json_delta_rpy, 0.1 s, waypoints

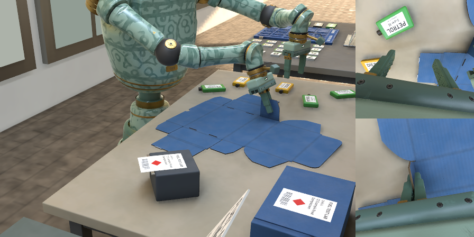R 556 114 44, 44 8 -89, 16 -99 -1, 2. L 514 303 130, 0 0 -100, 0 -100 0, 80. Base. Camera 1364 -1011 589, -70 60 -40, 65 76 0

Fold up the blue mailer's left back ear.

{"right": {"position": {"x": 11.9, "y": -7.6, "z": -6.0}, "rotation": {"roll": -0.4, "pitch": -0.4, "yaw": -8.2}, "grip": 0.00}, "left": {"position": {"x": -1.0, "y": -0.4, "z": -1.0}}, "base": {"forward": -0.1, "left": 0.5, "turn_left": 0.0}}
